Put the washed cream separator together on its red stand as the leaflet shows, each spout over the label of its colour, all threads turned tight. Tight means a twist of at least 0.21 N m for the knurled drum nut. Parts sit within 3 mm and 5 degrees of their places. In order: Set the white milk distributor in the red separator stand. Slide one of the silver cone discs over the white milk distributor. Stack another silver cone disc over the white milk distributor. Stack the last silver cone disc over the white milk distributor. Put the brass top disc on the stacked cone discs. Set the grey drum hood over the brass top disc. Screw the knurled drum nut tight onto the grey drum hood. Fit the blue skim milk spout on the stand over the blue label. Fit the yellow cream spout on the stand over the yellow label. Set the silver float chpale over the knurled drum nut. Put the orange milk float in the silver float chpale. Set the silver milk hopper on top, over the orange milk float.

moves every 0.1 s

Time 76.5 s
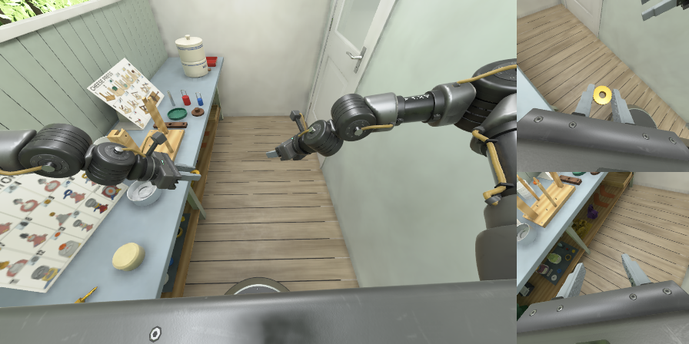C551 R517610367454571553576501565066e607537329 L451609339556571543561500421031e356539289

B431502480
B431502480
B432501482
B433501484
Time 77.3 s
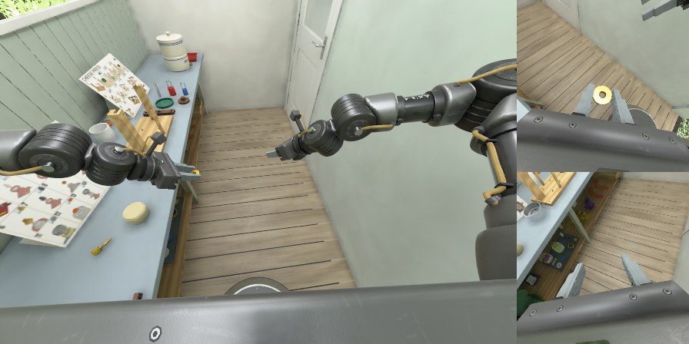C550 R517609367454570554576500565066e608537329 L451608340556571544561501421031e356539290

B472501493
B482500496
B493500500
B499500505
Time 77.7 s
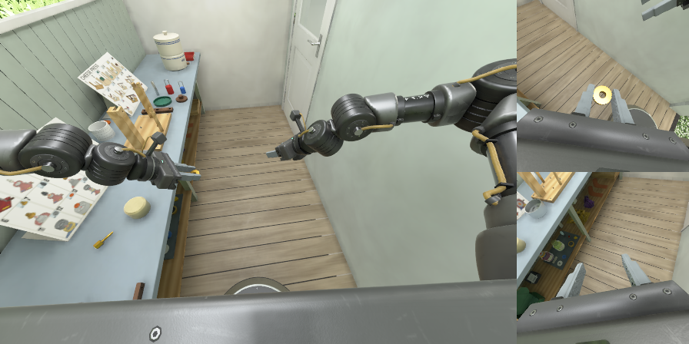C550 R517609367454570554576500565066e608537326 L451608340556571544561500421031e356539289

B501500513
B500500522
B500500530
R498498498 B500500539
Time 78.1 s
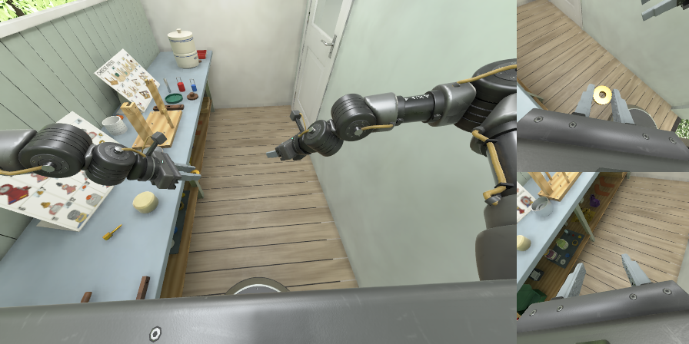C550 R517609367454571554576500565066e610537324 L451608339556571543561500421031e357539290

R498499499 L498499499 B500500546
B500500554
B500500560
B500500566
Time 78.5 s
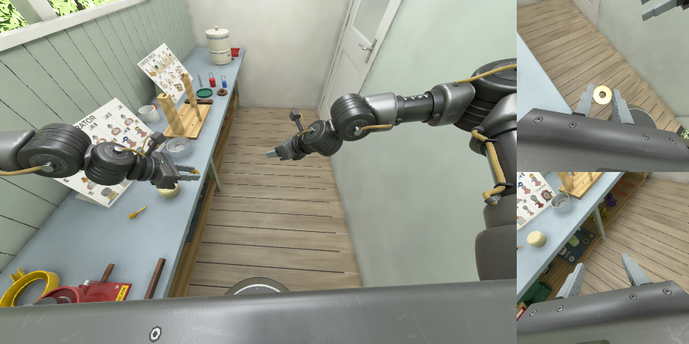C551 R517609367454571554576500565066e610537323 L451608339556571543561500421031e358539290

R499499499 B500500571
B500500577
R499500500 L499500499 B500500581
R499500500 L499500499 B500500582
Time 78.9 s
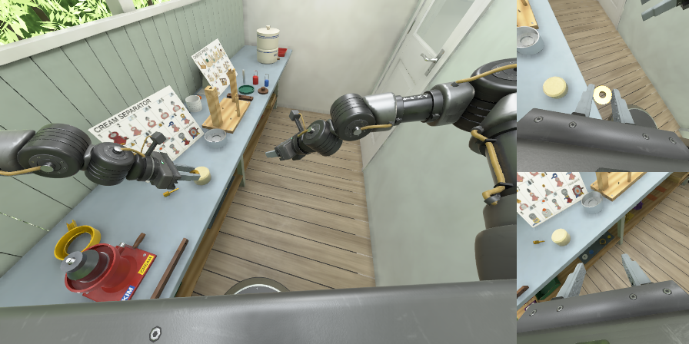C551 R516609367454571554576500565066e611537322 L450608339556571543561500421031e358539291

B500500584
B500500585
B500500585
B500500586
